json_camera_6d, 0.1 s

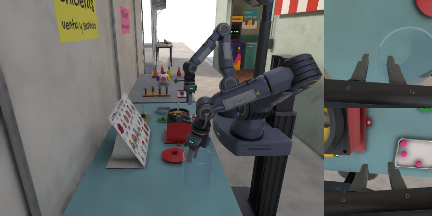R 174 -38 1430, 2 94 33, -15 -33 93, 35. L 120 197 878, -15 88 46, 58 -30 76, 33. Base. Camera 641, -2 -94 -34
{"right": {"position": [0.174, -0.038, 1.430], "rotation": [-0.989, 0.066, -0.135, -0.149, -0.326, 0.934], "gripper": 0.035}, "left": {"position": [0.120, 0.197, 0.878], "rotation": [-0.803, -0.377, 0.461, 0.576, -0.296, 0.762], "gripper": 0.033}, "base": [0.000, 0.000, 0.000]}

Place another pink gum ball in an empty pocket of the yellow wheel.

{"right": {"position": [0.192, -0.036, 1.482], "rotation": [-0.997, 0.046, -0.068, -0.080, -0.341, 0.937], "gripper": 0.035}, "left": {"position": [0.120, 0.197, 0.878], "rotation": [-0.803, -0.377, 0.461, 0.576, -0.296, 0.762], "gripper": 0.033}, "base": [0.000, 0.000, 0.001]}
